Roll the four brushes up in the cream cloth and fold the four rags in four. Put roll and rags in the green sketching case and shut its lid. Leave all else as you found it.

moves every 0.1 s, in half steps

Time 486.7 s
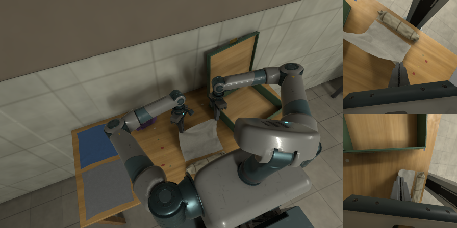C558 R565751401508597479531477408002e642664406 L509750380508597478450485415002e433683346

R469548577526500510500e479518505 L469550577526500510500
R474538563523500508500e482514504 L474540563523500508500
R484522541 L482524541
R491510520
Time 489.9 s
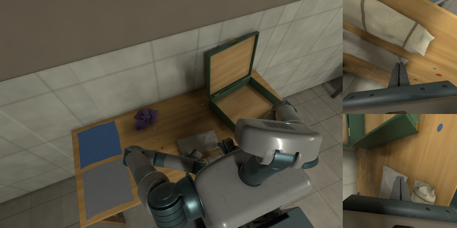C558 R571784370479579557531561427002e648710384 L514784355479579557435532431002e445721328

R500504496502500501500
L501500498
hold
hold
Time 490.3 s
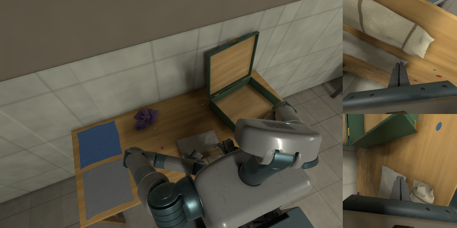C558 R572785370478579558531562428002e648711383 L514785355479579557435532431002e445722327

R499498497500500500510 L499498497502500501510
R498500499500500500504 L499498497502500501504e495508488
R498500499500500500497 L499500497500500500496e494510485
hold
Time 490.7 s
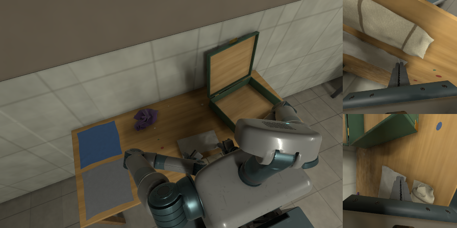C558 R572785370478579558531562427008e648711384 L514785354478579557435532431006e445723326

hold
hold
R501498498500500500504 L499498497502500501506
hold
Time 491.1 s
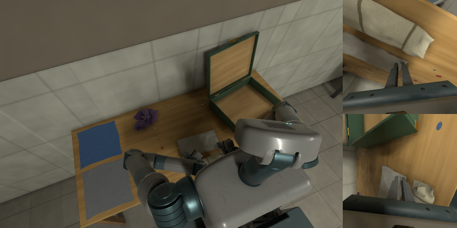C558 R572785370478579558531562427012e648711384 L514785354478579558435532431012e445723325

L499500497
hold
R500500496500500500503 L497500496501500498503
R501500494 L498498492
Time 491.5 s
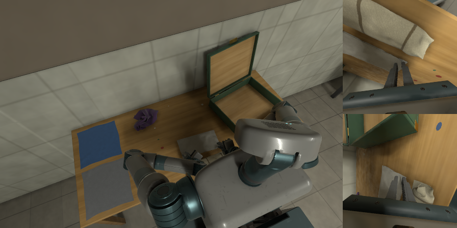C558 R572785370478579557531561427015e649711384 L514785354478579558435533431015e445723325

R503498486 L494498485498500499500
R506496481498500499500 L495498477e488510480
R509494475495500497500 L492496473492500498500e483506477
R510492478487500495500 L491490470487500495500e476498482
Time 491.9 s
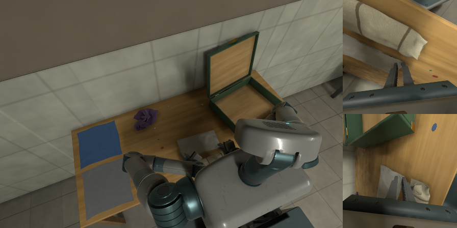C558 R573785367479580556531560426015e649711383 L513785351479580556436532430015e444725322

R510488482478500490503 L489482474477500492503
R508484489470500488500 L490478476470500488500
R508478493464500487500 L490472481464500487500
R509474496460500485500 L492468482460500485500e458458511
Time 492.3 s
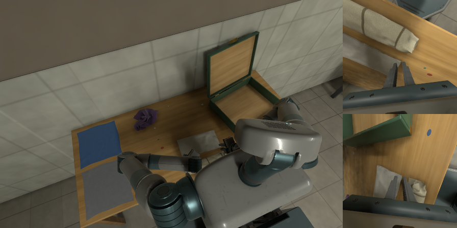C558 R575783365484590542535544417018e650706386 L511781347485590541437523426018e438721321

R510468499459500484506 L493462484459500484506e459452516
R510462503459500484500 L494456490459500484500e462448520
R510456508459500484506 L494452494459500484506e463446521
R508452511458502486500 L495448497459500484500
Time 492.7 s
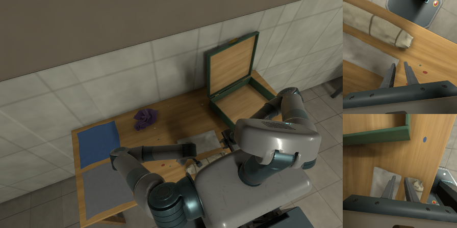C558 R576777366493598520538521410030e652693393 L510774346493598519439511422030e432714324

R508454511462502486503 L495450497462500486503
R506458510467502489500e503426527 L496456495468500487500
R503468506475500491500 L497468496478500490500
L499480497487500495500
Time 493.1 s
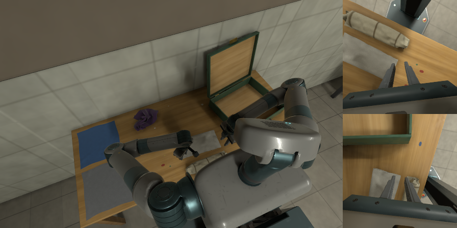C558 R577771368499600502538502408033e653681398 L510768346500600502439501421033e428707326

L499490497
hold
hold
hold
R496498507500492500500 L506500501500504500500
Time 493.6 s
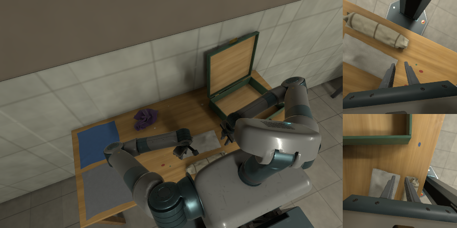C558 R577770369500600500538500408033e653679398 L510767346500600500439500421033e427706327

R492498518500482500500 L514500503500508500500
R487496532500470500500 L524500506500514500500
R484496541500462500500 L530500507500518500500
R482496545500458500500 L534500509500520500500
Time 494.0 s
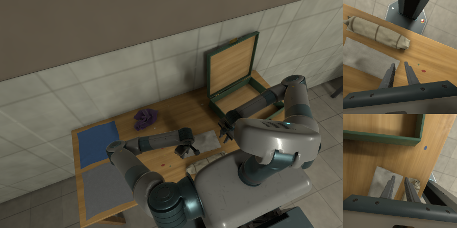C558 R576770373500600500551500414033e651676400 L513767347500600500434500425033e430706330

R480496548500456500500 L535500510500520500500
R480496548500456500500 L535500510500520500500
R479496550502454501500 L535500510500520500500
R482496549502454501500 L535498510501520498500
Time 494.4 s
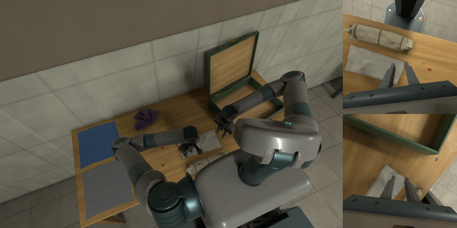C558 R572770381500600500571500430033e649672402 L519768349500600500426500433033e436706335

R482494549500454500500 L535498510501520498500
R482494549500456500500 L536500509501520498500e532492529
R480494548500456500500e475470516 L536500509500520500500
R480496548502456501500 L535500510500520500500
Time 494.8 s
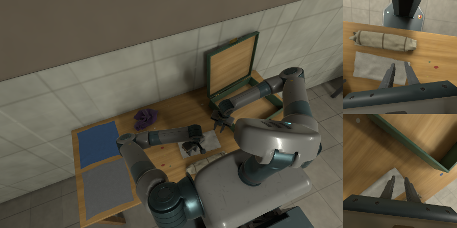C558 R570769390500600500587500450033e646668404 L525768351500600500419500442033e441705339

R481496547502454501500 L535500510500522500500
R483498539500454500500 L540500510502520501500
R485500528500454500500 L546502512502520501500
R490504515497456501500 L555504516504520502500
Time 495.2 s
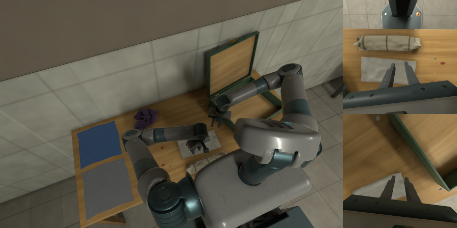C558 R567769397500600500597500475033e642664406 L531768353500600500412500452033e448705344

R494508503496456503500 L560506519503520504500
R497510496496456503500 L565508519503520504500
R498512492496456503500 L566508520503518504500
R499512490496456503500 L566508520504518505500
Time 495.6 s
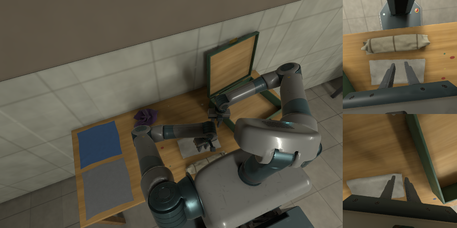C558 R566771397499600497600501500033e641664407 L542770357497600501407498462033e459705349

R497512489496456503500 L566508520504518505500e575492530
R497512489496460503500 L570512522503516504500e579492527
R499514490496468503500 L577514526503514504500e585494524
R499516490497480505500 L586520531e594500520
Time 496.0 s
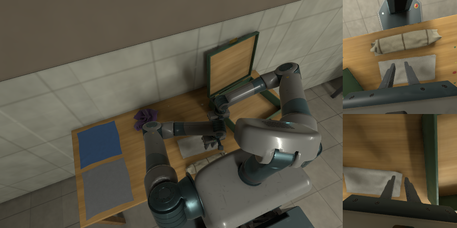C558 R566773396498600495597503523033e640664407 L553772361495600503404496471033e473704354

R500518488 L593524535501504503500e601502515
R500522488499498506500 L592528537501502503500
R500528488 L585532533501500503500
R499540493500500504500 L558542523
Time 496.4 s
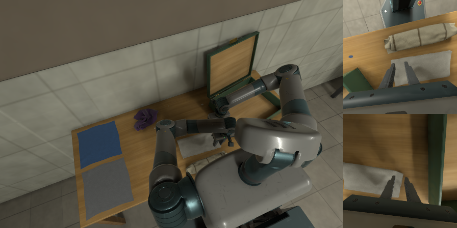C558 R566777395496600493596506527033e641666406 L568777368492600503404493473033e489705356

R498550495e489528499 L533552514502500501500
R497550496 L511552504
R497542496 L502544501
R499532497 L501532498
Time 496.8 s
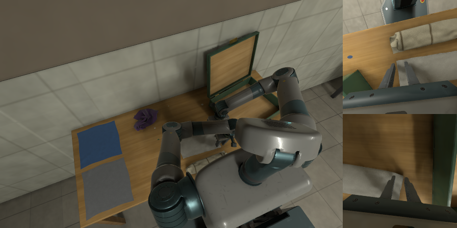C558 R566786394495600493596507527033e639671406 L573785370492600503404493473033e495708354

R499520497 L501522498
R501512498 L499512497
hold
hold
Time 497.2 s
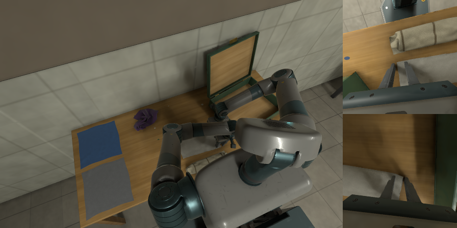C558 R566788394495600493596507527033e639673406 L573788370492600503404493473033e495709353

hold
R495500497500500500494 L495498497500500500495
R493500496 L493498496
R487500495500500500495 L490498497
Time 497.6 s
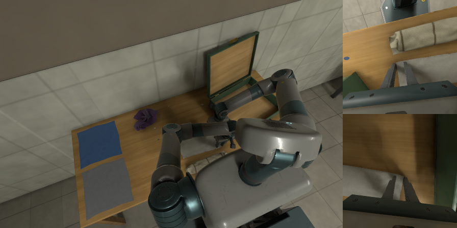C558 R566788394495600493596507527028e638673406 L572788369492600503404493473028e495710353

R487500495500500500495 L489498496500500500495
R485500494 L487498495
R487498495499500502495 L487498495500500500495
R488500493 L489498494
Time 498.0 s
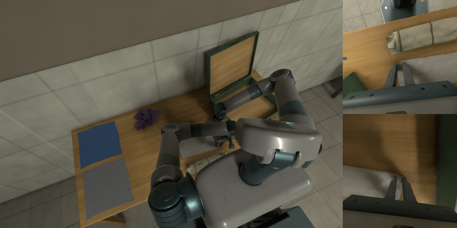C558 R564788394495600493596507527018e636673406 L571788369492600503404493473019e493710353

R489500494500500500495 L491498495500500500495
R491500495 L491500495
R493500496500500500496 L491500495500500500496
R495500497
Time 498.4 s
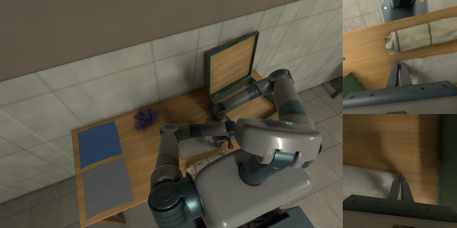C558 R562788393495600493596507527009e635674407 L569788369492600503404493473010e492710353

R497500496500500500497 L496500498500500500497
hold
R499500497500500500497 L498500499500500500497
hold
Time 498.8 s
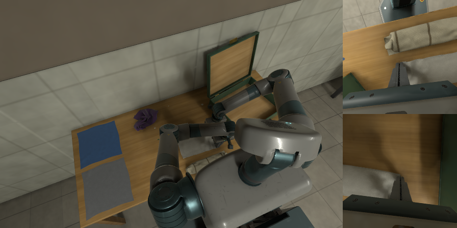C558 R562788393494600493596507527003e635674407 L569788369492600503404493473002e492710353

R501500498
R501498498501500498504 L499498497501500498500
R499494497503500495500 L496492498502500496500
R496486498502500492500 L495486497502500492504e477492504
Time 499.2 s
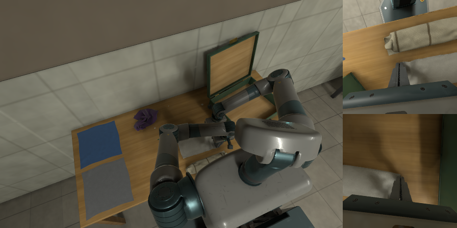C558 R562788393496600493596506527003e635674407 L569788369493600503404494473002e491710353

R493476496504500489500 L493476496504500489500
R487466495502500488500 L489468494505500487500
R483460493501500487500 L482460492506500489500
R480456491497500489500 L477456492507500492500
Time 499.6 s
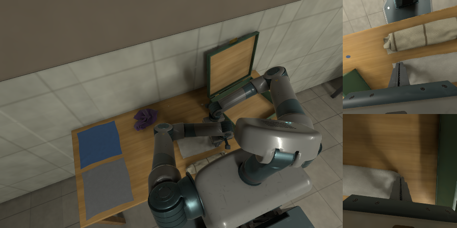C558 R560783393502600494596499527003e630671409 L567783368499600506404501473002e484708353

R480460491496500491500 L479458493507500495500
R484468491 L483468493
R489480494
hold
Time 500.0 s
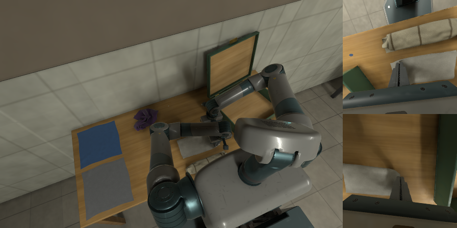C558 R558778392505600493596497527003e626668410 L564778367501600509404503473002e480707354

L499496497
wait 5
R496498498
hold
hold
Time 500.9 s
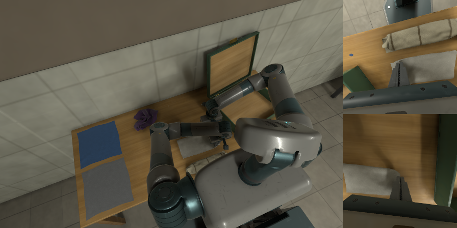C558 R557778392505600493596497527003e625668410 L564778367501600509404503473002e480707354

R499498497
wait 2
R507506499 L505506498
R515514501501500503500 L513516501499500502500
R525526505502500505500 L523526504498500504500
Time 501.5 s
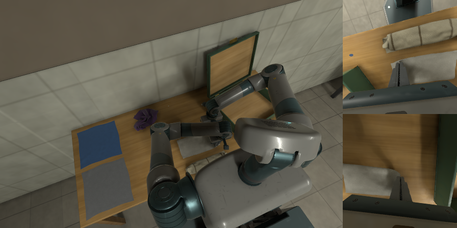C558 R558779392505600493596497527003e626668410 L565779367501600509404503473002e481707354

R529532505503500506500 L530532507495500504500
R528536506 L530534507
R525534505505500503500 L525534505496500503510
R519526503 L517526502497500501505
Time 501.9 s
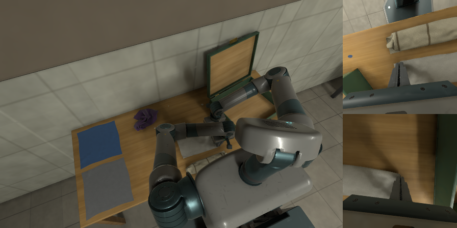C558 R563785393502600494596500527003e632671408 L570785369498600506404500473012e488709353

R511516501 L511518501498500499497
L506510501
R504508497
hold
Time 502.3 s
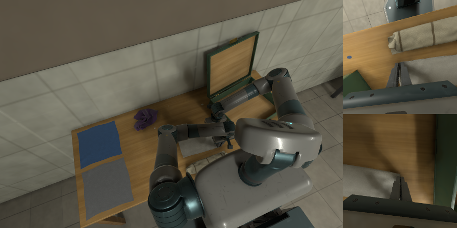C558 R564786394501600495596500527003e633672408 L572787369498600505404500473008e490710352

L498500499500500500504
R501506498 L499500497
L499500497500500500507e500496504
R499506497500500500504 L503500499e503494504
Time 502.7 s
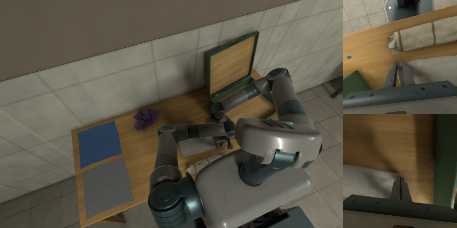C558 R564787394502600495596500527003e633672408 L572788369498600505404500473019e490711352

L504498500500500500508
L506498501
L509498500500500500508
L509498500
